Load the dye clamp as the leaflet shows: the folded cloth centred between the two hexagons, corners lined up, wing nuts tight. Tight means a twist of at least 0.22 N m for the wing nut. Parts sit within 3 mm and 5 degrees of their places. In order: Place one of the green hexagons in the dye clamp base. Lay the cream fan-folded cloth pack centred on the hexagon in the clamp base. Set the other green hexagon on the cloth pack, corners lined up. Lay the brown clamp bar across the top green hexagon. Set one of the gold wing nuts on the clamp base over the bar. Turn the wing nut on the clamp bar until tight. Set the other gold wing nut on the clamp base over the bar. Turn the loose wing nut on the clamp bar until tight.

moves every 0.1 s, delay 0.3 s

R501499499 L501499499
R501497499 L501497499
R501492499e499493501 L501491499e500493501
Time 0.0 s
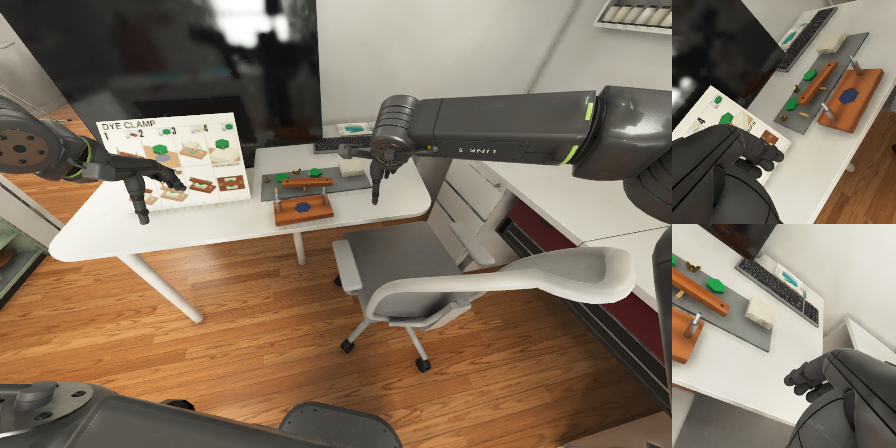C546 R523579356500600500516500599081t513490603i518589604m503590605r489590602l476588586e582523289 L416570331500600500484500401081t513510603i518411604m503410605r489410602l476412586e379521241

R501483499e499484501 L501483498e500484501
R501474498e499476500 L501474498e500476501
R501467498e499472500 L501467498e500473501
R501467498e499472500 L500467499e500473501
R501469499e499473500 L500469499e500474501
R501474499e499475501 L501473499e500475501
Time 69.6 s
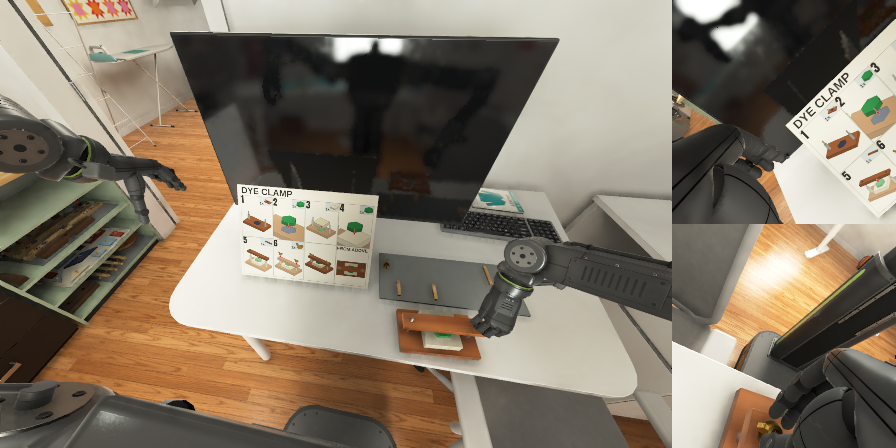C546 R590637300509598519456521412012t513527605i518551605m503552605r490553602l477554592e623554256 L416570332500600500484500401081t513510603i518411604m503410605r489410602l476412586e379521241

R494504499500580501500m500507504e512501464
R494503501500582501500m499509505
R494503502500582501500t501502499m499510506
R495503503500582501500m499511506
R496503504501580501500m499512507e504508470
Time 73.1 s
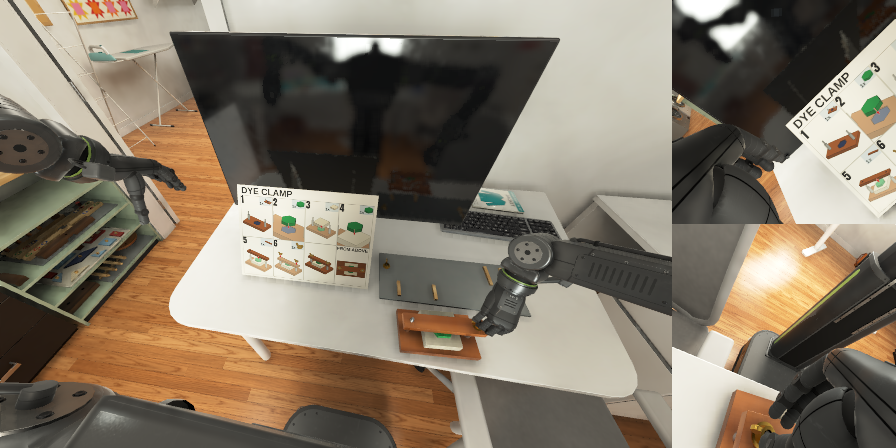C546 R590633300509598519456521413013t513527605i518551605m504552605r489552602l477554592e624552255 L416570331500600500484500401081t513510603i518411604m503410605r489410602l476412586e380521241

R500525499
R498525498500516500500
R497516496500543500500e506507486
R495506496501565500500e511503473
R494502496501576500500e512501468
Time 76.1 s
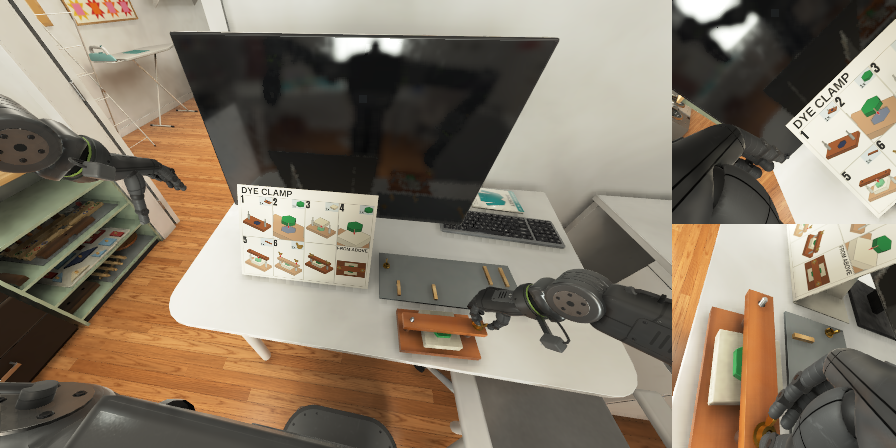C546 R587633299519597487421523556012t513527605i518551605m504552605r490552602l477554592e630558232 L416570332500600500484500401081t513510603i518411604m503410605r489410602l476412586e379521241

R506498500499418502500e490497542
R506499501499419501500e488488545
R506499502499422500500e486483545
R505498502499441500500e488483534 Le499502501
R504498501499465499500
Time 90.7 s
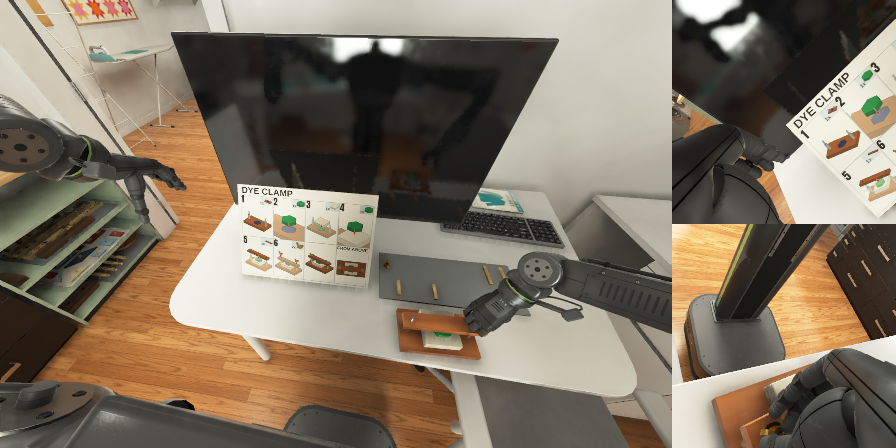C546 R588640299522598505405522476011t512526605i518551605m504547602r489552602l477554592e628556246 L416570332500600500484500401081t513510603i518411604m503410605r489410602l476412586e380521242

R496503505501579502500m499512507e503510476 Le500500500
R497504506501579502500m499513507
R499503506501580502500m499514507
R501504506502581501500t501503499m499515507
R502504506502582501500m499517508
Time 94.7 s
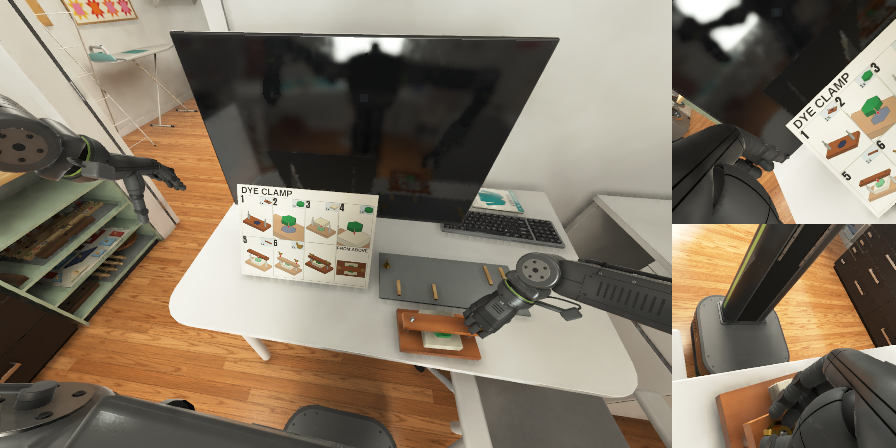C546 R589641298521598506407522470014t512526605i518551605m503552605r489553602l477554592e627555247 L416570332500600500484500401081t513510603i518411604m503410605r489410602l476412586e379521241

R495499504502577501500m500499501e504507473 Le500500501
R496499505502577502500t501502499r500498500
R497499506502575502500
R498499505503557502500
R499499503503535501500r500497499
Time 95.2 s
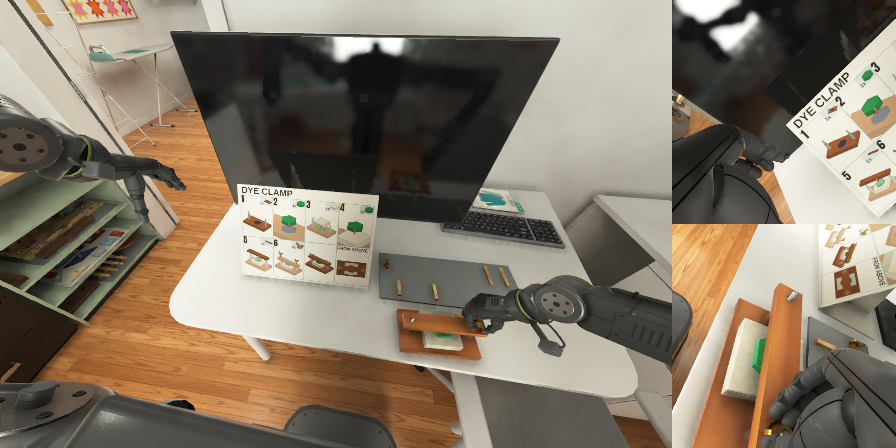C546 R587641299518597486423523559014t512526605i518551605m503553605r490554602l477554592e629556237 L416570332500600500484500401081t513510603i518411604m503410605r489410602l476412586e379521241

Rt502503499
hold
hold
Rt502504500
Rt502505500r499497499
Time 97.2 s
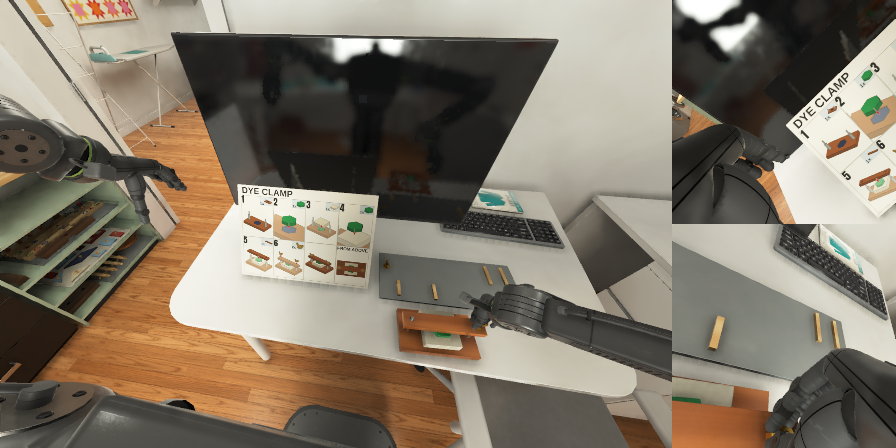C546 R586641303487598485566520573005t508528604i517538601m503552605r490553602l477547591e627563245 L416570332500600500484500401081t513510603i518411604m503410605r489410602l476412586e380521242

R501504499499506501500t512524491r500496499
Rt514528488i500498499
Rt514531486i500497499m500490497
Rt515532486i500497499
R501504498499501501500t513526489i500498499m500491497r499496499
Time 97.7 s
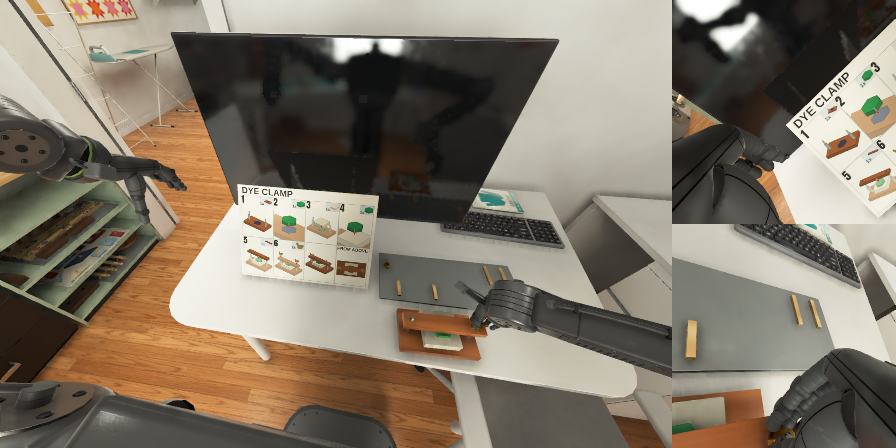C546 R586641304485598488576520562007t506526604i517539601m503552605r490554602l477547591e627564246 L416570332500600500484500401081t513510603i518411604m503410605r489410602l476412586e379521242

R501505498499496501500t505510498i500501500m500497499r500499500
R500505498499489501500t500499500i500502501m500500499r500501500
R499503498499480501500t500498500i500504501m500501500l500502500
R498501497500473500500t500498500i500504501m500503501r500502500l500503500
R498498496500469500500t500498500i500504501m500504502r500503500l500503500
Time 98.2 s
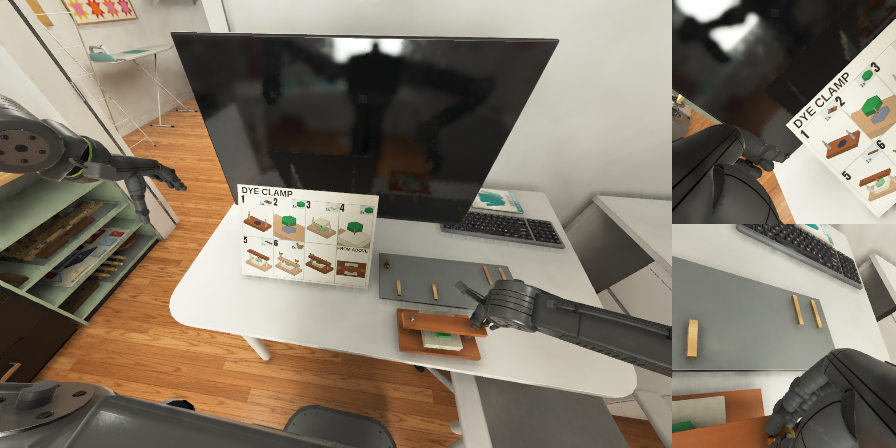C546 R586641304485598487574520564006t506526604i517537600m503552605r490555602l477547591e627564246 L416570332500600500484500401081t513510603i518411604m503410605r489410602l476412586e380521241

R497496496500469500500t501495500i500507502m500508502r500505500l500506500
R497492497500473501500t504497500i500510503m500509502r500503500l499509500
R498487498500479501500t505499500i501511503m500508501r499500500l500508500
R500479498t505501500i501509502m500501500r499497500
R500474498i500506501m500497499
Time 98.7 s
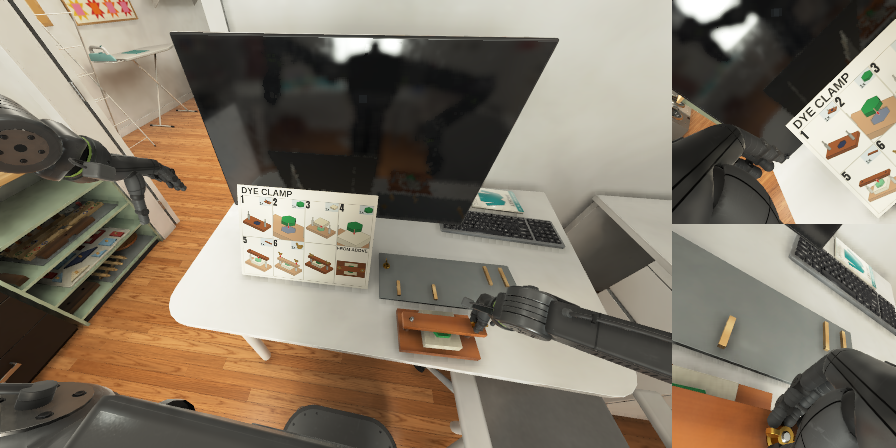C546 R585641302491598482546521586016t506521604i517544602m503556605r490559602l477552591e628563241 L416570332500600500484500401081t513510603i518411604m503410605r489410602l476412586e379521241

R500478498m500496500
R500486499500499500500
Ri500501500
hold
hold
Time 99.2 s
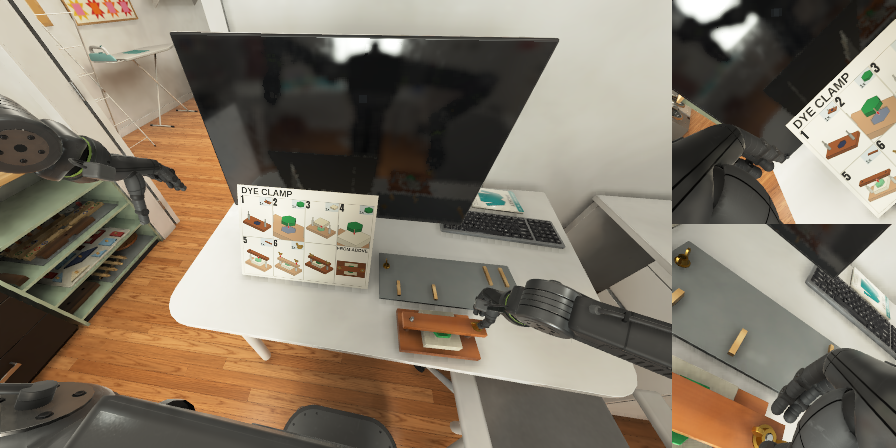C546 R585633302493598480533521592022t512522604i517555605m503557605r489557602l477558591e629560236 L416570332500600500484500401081t513510603i518411604m503410605r489410602l476412586e379521241

R500500499
Rt501497501i500504501m500503500r500503500l500504500
R497498502501497500500t501496501m500504500r500504500l500505500
R494496507501493500500t501497500r500504500
R488496516502486499500e498497516
R481498524503479499500e496496525
R474501533504471499500e493500533
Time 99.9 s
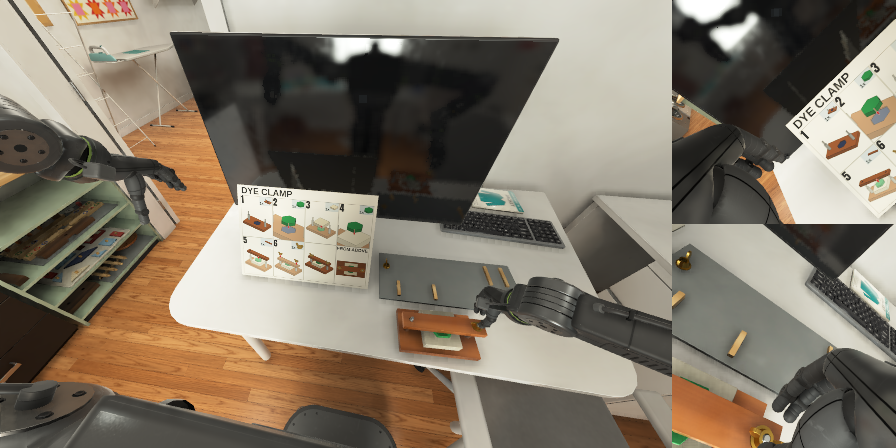C546 R585633302493598480532521592027t512520605i517559606m503559605r489559602l477561591e629559236 L416570332500600500484500401081t513510603i518411604m503410605r489410602l476412586e379521241

R468503541505464500500e489502540
R464504546505459500500e486501545
R462505548506457501500e482500548
R461506548506457502500e478499550
R461507549507456503500
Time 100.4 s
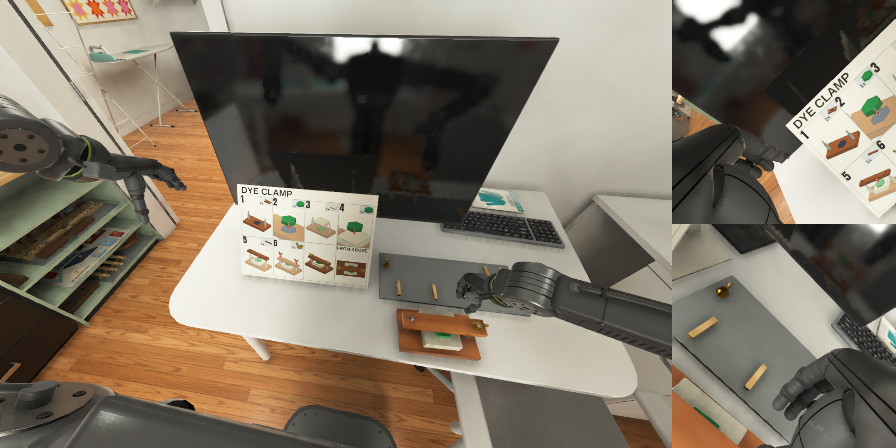C546 R577632312499598482503518598030t513518604i517560606m503561605r489561602l477563591e627559246 L416570332500600500484500401081t513510603i518411604m503410605r489410602l476412586e379521241

R461507549506456503500
R462508550506456504500
R463509551506457504500
R462511551506457505500
R463515549505459506500
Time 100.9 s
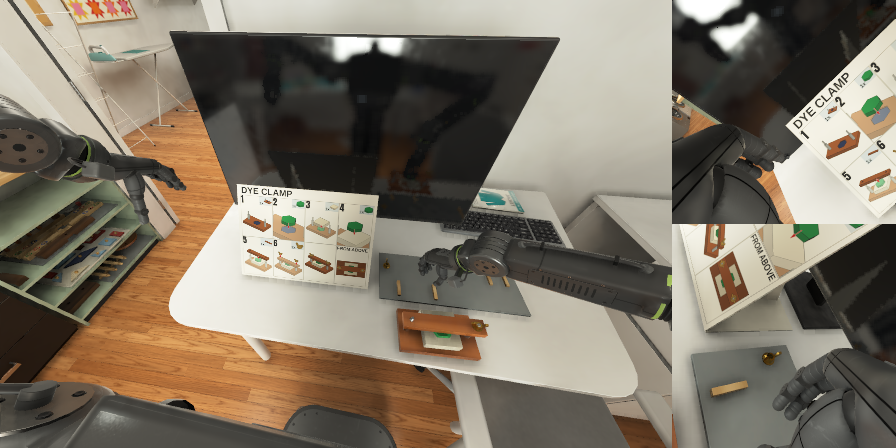C546 R562635331506599490446511584030t513518604i517560606m503561605r489561602l477563591e618558266 L416570331500600500484500401081t513510603i518411604m503410605r489410602l476412586e379521241

R465519544504461507500
R472524531503471506500
R481527518502481505500
R490522507
hold
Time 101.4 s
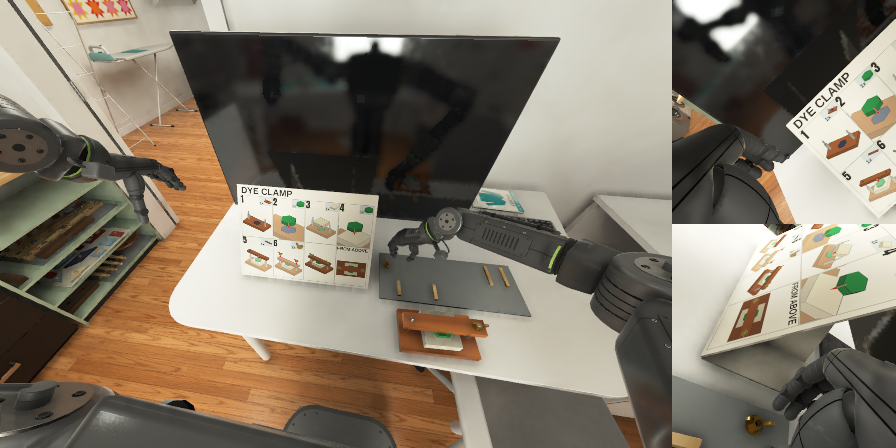C546 R548640352504600498409504541030t513518604i517560606m503561605r489561602l477563591e600570283 L416570331500600500484500401081t513510603i518411604m503410605r489410602l476412586e379521241

hold
hold
hold
hold
hold
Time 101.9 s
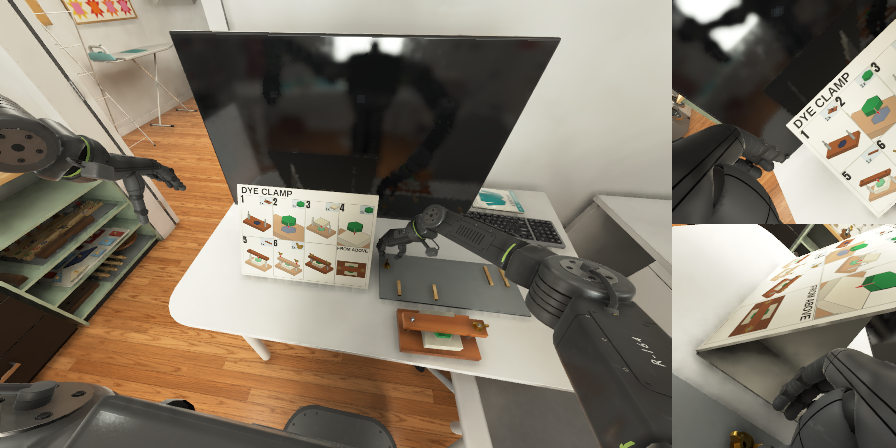C546 R543648357500600500403500525030t513518604i517560606m503561605r489561602l477563591e589578288 L416570331500600500484500401081t513510603i518411604m503410605r489410602l476412586e379521240

hold
R502499499
hold
hold
R501499499
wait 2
R500505499
R500512499500499500500
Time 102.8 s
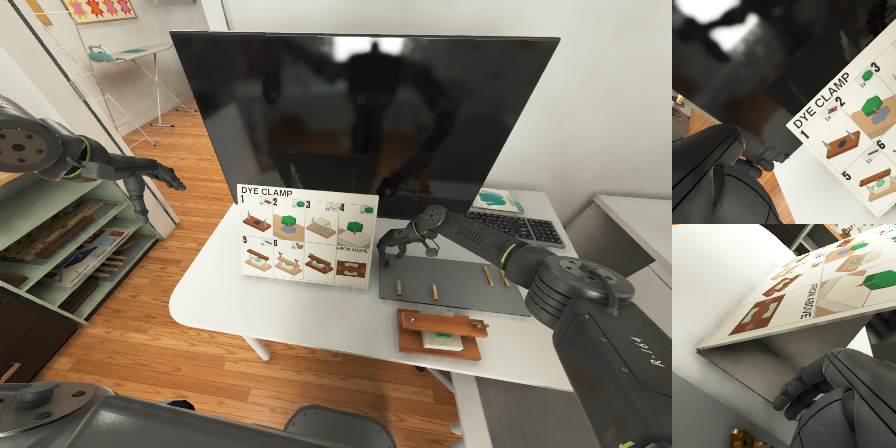C546 R543648357500600500403500525030t513518604i517560606m503561605r489561602l477563591e588578288 L416570331500600500484500401081t513510603i518411604m503410605r489410602l476412586e379521240

R499519498
R500523498
R500523498
R500521499
R501517499
R500512499
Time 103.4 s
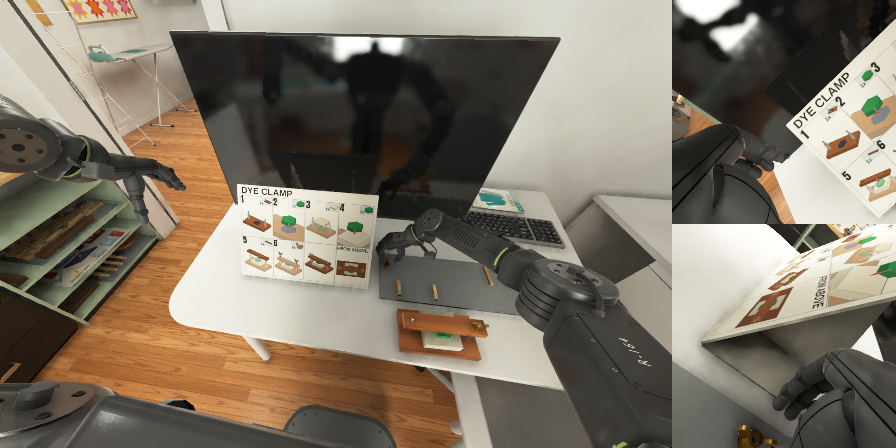C546 R543653357500600499403500524030t513518604i517560606m503561605r489561602l477563591e586581288 L416570331500600500484500401081t513510603i518411604m503410605r489410602l476412586e379521240

hold
hold
R501501499
R501500499
hold
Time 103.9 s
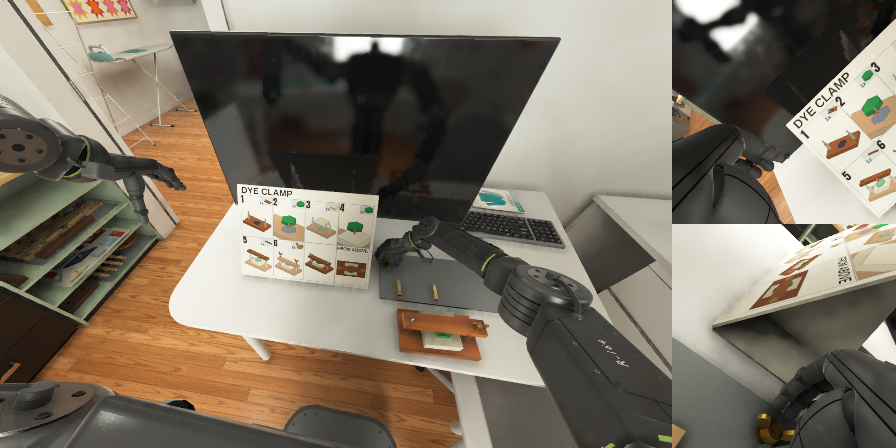C546 R543660357500600499403500524030t513518604i517560606m503561605r489561602l477563591e581585288 L416570331500600500484500401081t513510603i518411604m503410605r489410602l476412586e380521240

hold
Rt500505500i500493500m500494500r500494500l500494500
Rt500511500i500488500m500488500r500489500l500488500
Rt500511500i500493499r500488500l500488500
Rt500504500i500494499m500494499r500494500l500495500
Rt500499500m500499499r500496500l500497500
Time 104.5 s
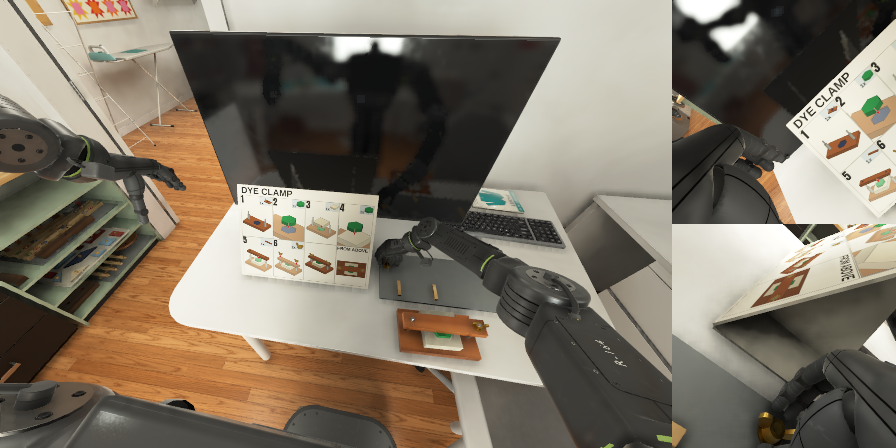C546 R543660357500600500403500524024t513521604i517557606m503558606r489558602l477560591e581586288 L416570331500600500484500401081t513510603i518411604m503410605r489410602l476412586e380521240

Rt500503499i500496500m500498499r500494500l500494500
Rt501509497i500494498m500497499
Ri500496498
R500496498i500495499
R500489498t499507498i500495499l500499500e507491501
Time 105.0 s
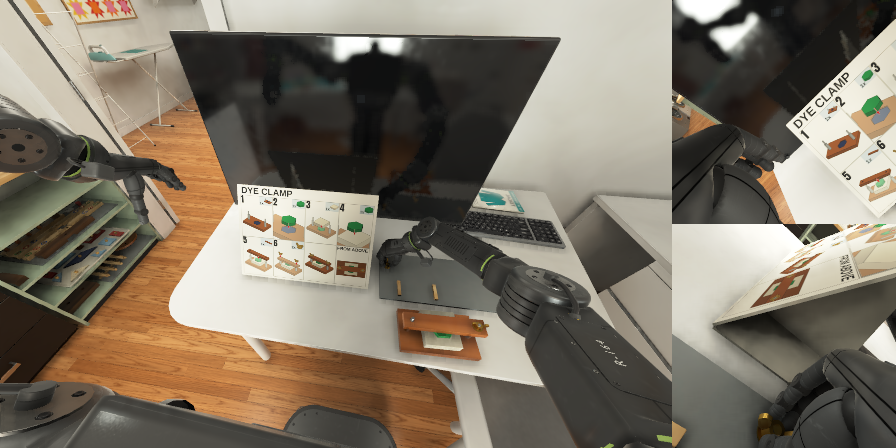C546 R543660357500600500403500524011t513526604i517549606m503550605r489547603l476548592e581586288 L416570331500600500484500401081t513510603i518411604m503410605r489410602l476412586e380521240

R501478498r501498499
R501467497m500498499
R502456492500499500500
R503448482500498500500
R504447468500496500500t499508498i499494498e545465483
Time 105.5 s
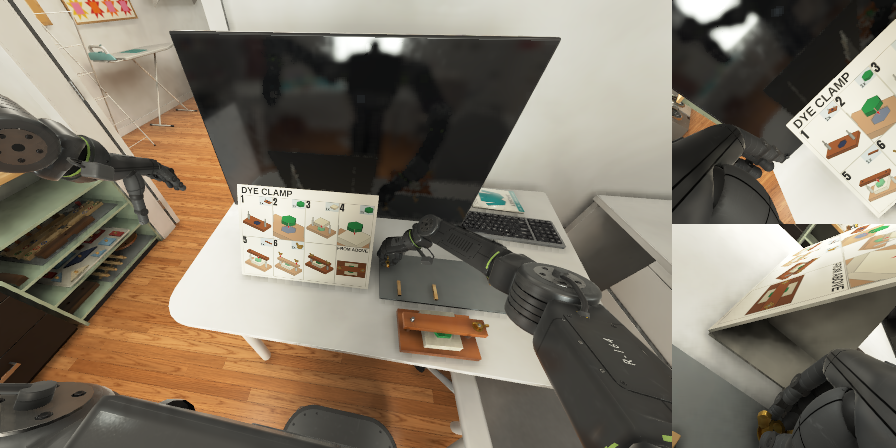C546 R543656357500600500403500524009t514528604i518548606m503549605r489545603l477545592e583584288 L416570331500600500484500401081t513510603i518411604m503410605r489410602l476412586e380521240

R505454452500494500500t499509497m501497499e549467475
R506464440500493500500t500511496i499493497e548472469
R507475432499492501500e545479464
R507483428499491501500t500511497
R507488426498491501500t500510497
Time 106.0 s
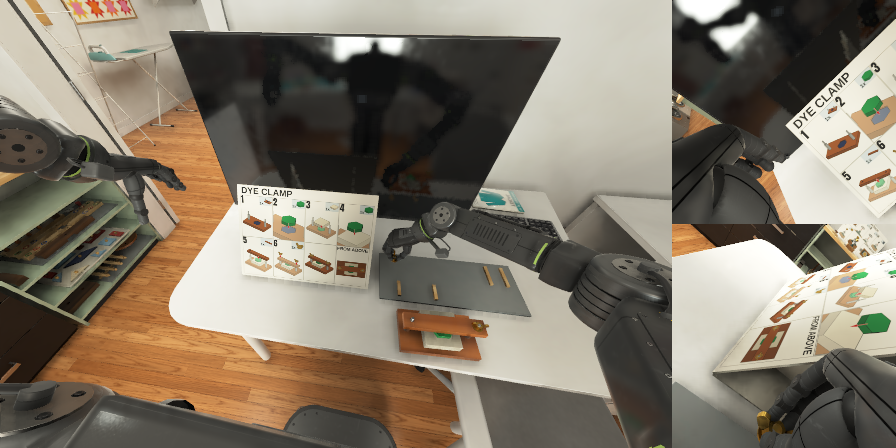C546 R544636344501600501402501519008t513528604i517548605m503549605r490545602l477545592e603569281 L416570331500600500484500401081t513510603i518411604m503410605r489410602l476412586e379521240

R507493427499491501500
R507497429499491500500
R506504438499492500500e521496466
R505512453499494500500
R503514470
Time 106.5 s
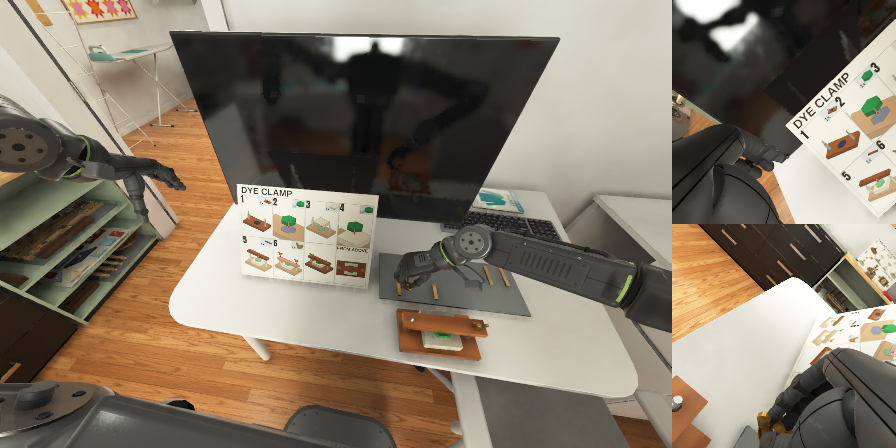C546 R547631317500600501400500508008t513528604i517548605m504549605r490545602l477545592e618564265 L416570331500600500484500401081t513510603i518411604m503410605r489410602l476412586e379521241

R502511484
R501506492499499500500t499507498i500496498m500498499
R500502496499499500500
Ri500495499m500498500
R500500499
